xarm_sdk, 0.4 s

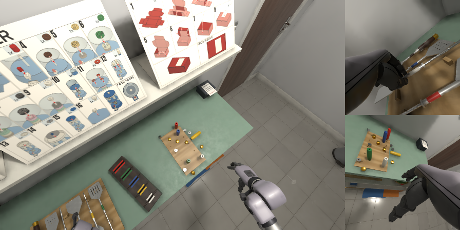R 195 -337 214, -21 0 -98, 98 4 -21, 96, tips 15 -12 123, 26 105 124, 5 106 125, -16 106 122, -40 102 103. L -9 567 78, -18 24 -96, 46 -84 -29, 5, tips 15 -36 124, 21 -56 126, 5 -56 125, -12 -41 58, -27 -38 54. Base. Camera 221 -7 992, 44 -5 -90, -11 -99 0
right.set_servo_cartesian([194.6, -336.9, 213.6, -168.1, -0.7, 91.9])
right.set_gripper_position(850)
right.move_thumb(15.0, -12.0, 123.1)
right.move_index(25.9, 105.4, 124.4)
right.move_middle(5.0, 106.3, 125.3)
right.move_ring(-16.1, 106.2, 121.7)
right.move_little(-39.7, 102.0, 103.2)
left.set_servo_cartesian([-9.0, 567.1, 78.0, -162.9, 2.2, 29.6])
left.set_gripper_position(42)
left.move_thumb(14.9, -36.4, 124.0)
left.move_index(21.2, -55.9, 125.5)
left.move_middle(5.0, -56.3, 124.8)
left.move_ring(-11.6, -40.9, 57.9)
left.move_little(-27.3, -38.3, 53.8)
base.move(0.0, 0.0, 0.0)

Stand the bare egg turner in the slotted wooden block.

right.set_servo_cartesian([194.8, -336.9, 213.6, -168.1, -0.6, 91.9])
left.set_servo_cartesian([28.1, 517.2, 122.8, -185.5, 14.1, 18.0])
left.set_gripper_position(0)
left.move_thumb(17.1, -52.7, 118.4)
left.move_index(20.2, -46.3, 121.8)
left.move_middle(5.0, -49.5, 121.6)
left.move_ring(-11.5, -41.8, 56.3)
left.move_little(-27.3, -39.1, 52.3)
